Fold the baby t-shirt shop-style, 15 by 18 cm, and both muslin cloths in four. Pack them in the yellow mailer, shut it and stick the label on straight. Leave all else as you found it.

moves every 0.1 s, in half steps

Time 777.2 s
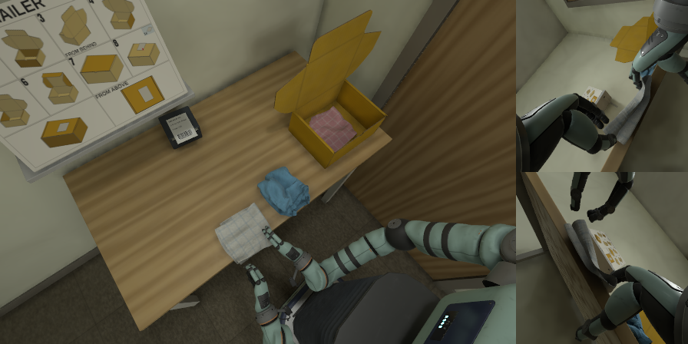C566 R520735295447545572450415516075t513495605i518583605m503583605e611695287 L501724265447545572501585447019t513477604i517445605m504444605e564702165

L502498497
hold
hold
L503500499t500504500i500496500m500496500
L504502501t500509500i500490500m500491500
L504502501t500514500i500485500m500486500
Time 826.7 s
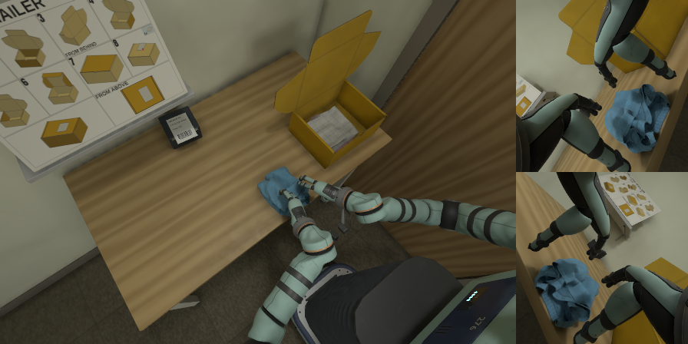C566 R551709325478592531424464553080t512490603i517587605m503589605e651694302 L531709311477593530526536410081t513511603i518411604m503411605e506678214

R502530497507500505500 L503530495507500505500
R502530497507500505500 L502530497507500505500
R504524498505500503500 L502524497505500503500
R504516498 L501516498503500502500
R502508497502500501500 L503508499
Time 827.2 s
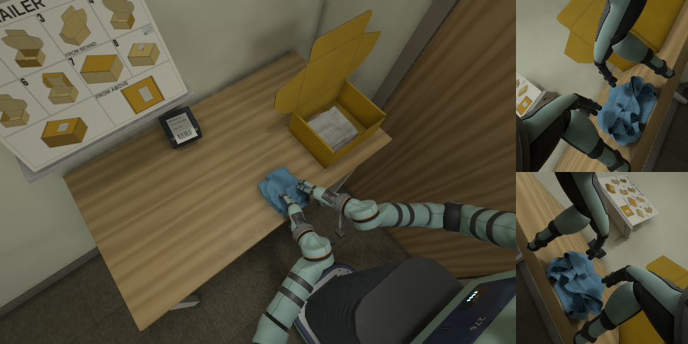C566 R551716325475590535425459552080t512490603i517587605m503589605e654695300 L532716311474590535525541412081t513511603i518411604m503411605e509681212

hold
hold
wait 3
R500498500 L501498498
R500502500 L501502498
R501504498 L501504498
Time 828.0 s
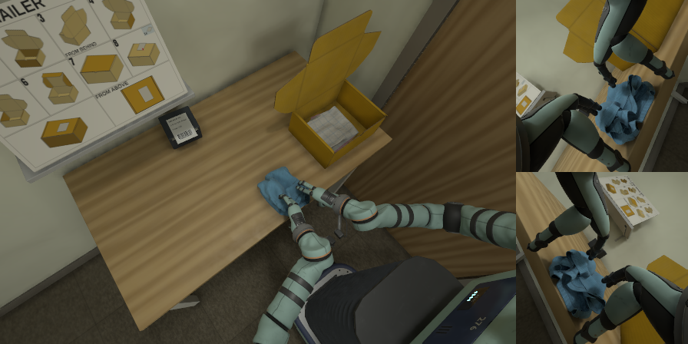C566 R551717325475590536425458552080t512490603i517587605m503589605e654695300 L532718311474590535525541412081t513511603i518411604m503411605e509681211

R503504499 L501504498
R503504499 L501504498
R501504498 L501502498e495496504
R501504498 L501502498
R500504500 L501504498
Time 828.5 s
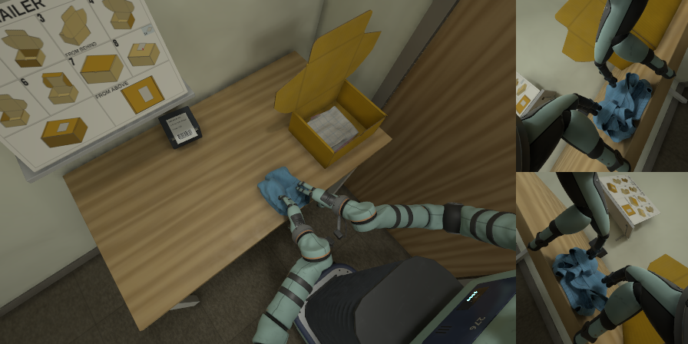C566 R551719325475590536425458552080t512490603i517587605m503589605e654695300 L532719310474590535525541412081t513511603i518411604m503411605e509681212

R501504498 L501504498
R501502498 L501504498
R501502498 L501504498
R501504498 L501504498
R501504498 L503504499
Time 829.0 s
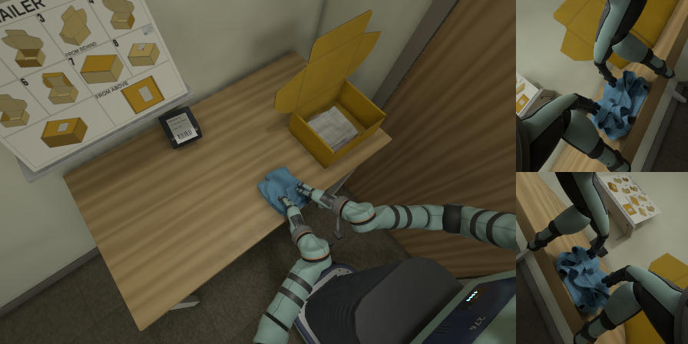C566 R551721325475590536425458552080t512490603i517587605m503589605e654696299 L532721310474590535525541412081t513511603i518411604m503411605e509682211

R501504498 L503504499
R503504499 L500504500
R503504499 L500504500
R500504500 L501502498
R500504500 L501502498
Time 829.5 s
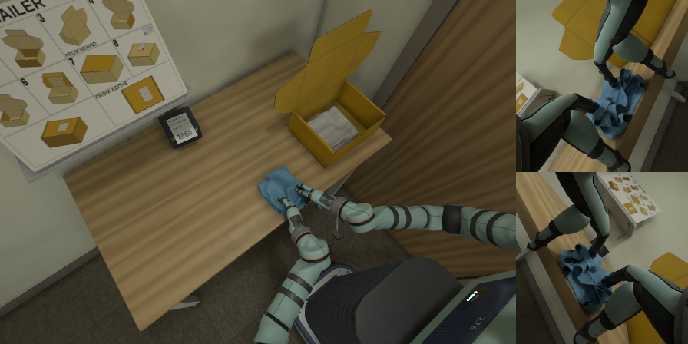C566 R551723325475590536425458552080t512490603i517587605m503589605e654696299 L532723311474590535525541412081t513511603i518411604m503411605e510682211

R501502498 L501504498
R501504498 L503504499
R501504498 L503502499
R501504498 L501504498501500498500
R501504498 L501504498
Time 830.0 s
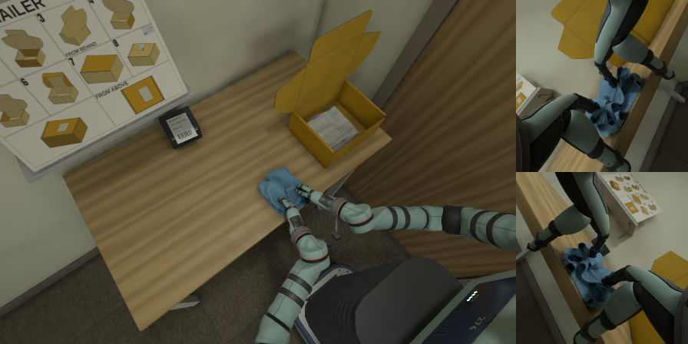C566 R551725325475590536425458552080t512490603i517587605m503589605e654696299 L532725311475590535525541412081t513511603i518410604m503411605e510683211

R501504498 L500504500
R501502498 L500504500
R501502498 L501504498
R501504498 L501504498
R501504498e502496508 L501504498
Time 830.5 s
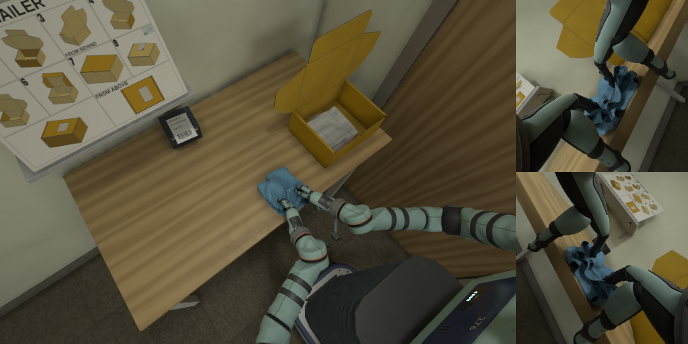C566 R551727325475590536425458552080t512490603i517587605m503589605e654696298 L532727311475590535525541413081t513511603i518410604m503411605e511684211

R500504500499498502500e502494508 L501504498m501500500
R502504501e501498503 L501504498
R503504499500500500500 L501504498
R501504498 L501504498
R501504498i500502499 L501504498
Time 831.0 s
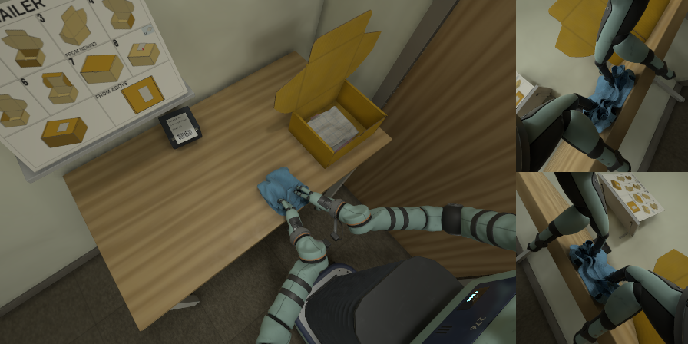C566 R551728325474590535425458551080t512490603i517587605m503589605e655696299 L532728311475590535525542413081t513511603i518410604m504410605e512684211

R501504498i500503499 L501504498
R500504500i501503499 L501506498i500501500
R500506500 L502506501
L502504501
hold
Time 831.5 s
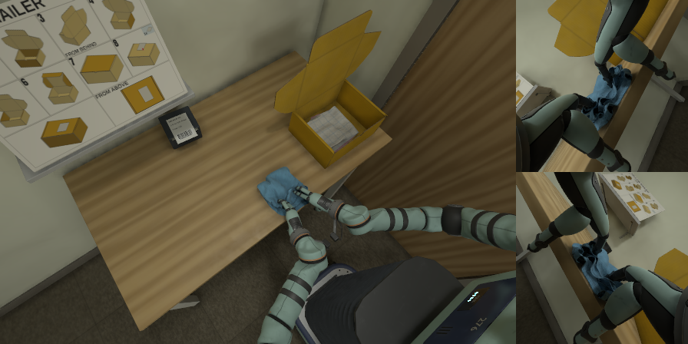C566 R551730325474590536425458551080t512490603i518591604m503590605e655696299 L532730311475590536525542413081t513511603i517410603m504409605e512684211

Li501502501
hold
Ri501498501 Li501503501m500502501
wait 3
Ri501498501m501499501 Li501503500
Li500505501m500502500
Ri500497501m501498501 Li500506501m500503500
Li500507502
Rm500498500 Li500508503
Li500510503
R501500498 Li500511503
Ri501497501 Li500511502m500502501
